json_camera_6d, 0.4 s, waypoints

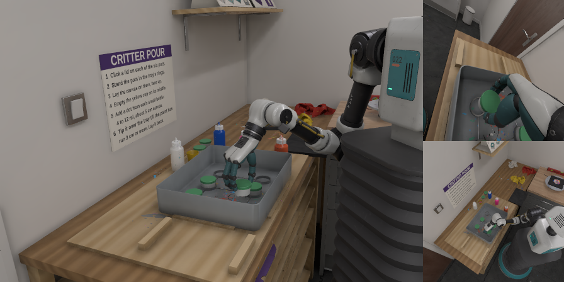R 90 124 1074, 5 95 31, -81 22 -54, 50, tips 14 14 124, 24 80 126, 6 79 126, -10 42 56, -22 42 51. Base. Camera 568, -4 -95 -32
{"arm": {"position": [0.090, 0.124, 1.074], "rotation": [0.580, 0.229, -0.782, -0.813, 0.217, -0.540], "gripper": 0.050, "thumb": [0.014, 0.014, 0.124], "index": [0.024, 0.080, 0.126], "middle": [0.006, 0.079, 0.126], "ring": [-0.010, 0.042, 0.056], "little": [-0.022, 0.042, 0.051]}, "base": [0.000, 0.000, 0.000]}

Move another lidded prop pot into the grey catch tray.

{"arm": {"position": [0.090, 0.141, 1.080], "rotation": [0.580, 0.230, -0.782, -0.814, 0.216, -0.540], "gripper": 0.035, "thumb": [0.015, 0.025, 0.123], "index": [0.023, 0.072, 0.125], "middle": [0.006, 0.074, 0.125], "ring": [-0.010, 0.041, 0.057], "little": [-0.022, 0.042, 0.051]}, "base": [0.000, 0.000, 0.000]}
